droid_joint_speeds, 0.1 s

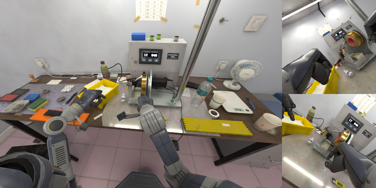R joints -37 28 -11 117 -24 -94 29, 444 45 868, 31 14 -94, 94 12 33, 0, tips 15 37 124, 16 57 125, 6 44 68, -10 42 60, -22 41 54. L joints 93 14 -61 124 70 -59 -39, 474 258 906, 71 -27 -65, -61 23 -76, 0, tips 21 -44 80, 17 -48 124, 6 -44 74, -10 -41 66, -22 -39 60. Torso joints 424. Base. Head 6 43. Camera 114 9 1291, 73 7 -68, 10 -100 0

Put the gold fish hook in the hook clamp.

[-0.37, 0.47, 0.00, -0.71, -0.30, -0.45, 0.71, 1.00, 0.000, 0.000, 0.000, 0.000, 0.000, 0.000, 0.000, 0.000, 0.000, 0.000, 0.000, 0.000, 0.000, 0.000, 0.000, -0.05, -0.05, 0.56, -0.03, 0.30, -0.33, -0.21, 1.00, 0.000, 0.000, 0.000, 0.000, 0.000, 0.000, 0.000, 0.000, 0.000, 0.000, 0.000, 0.000, 0.000, 0.000, 0.000, -0.010, 0.000, 0.000, 0.00, 0.00, 0.00]
